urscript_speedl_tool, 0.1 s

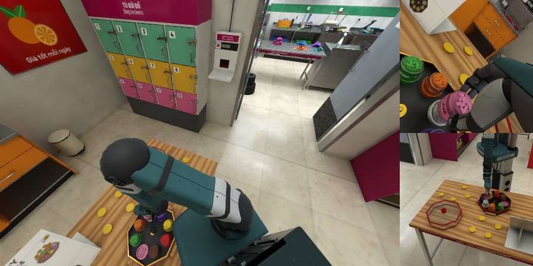R -282 817 156, 0 100 1, -99 0 17, 40, tips 15 18 124, 21 73 125, 4 73 125. Base. Head -25 48. Camera 949, 0 74 67, 100 0 0

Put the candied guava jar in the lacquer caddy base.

speedl(in_tool([0.224, 0.008, 0.003, 0.00, 0.01, -0.65]), a=5)
rq_move(186)
set_thumb([0.000, 0.000, 0.000])
set_index([0.000, 0.000, 0.000])
set_middle([0.000, 0.000, 0.000])
set_base([0.000, 0.000, 0.00])
set_head([0.00, 0.00])
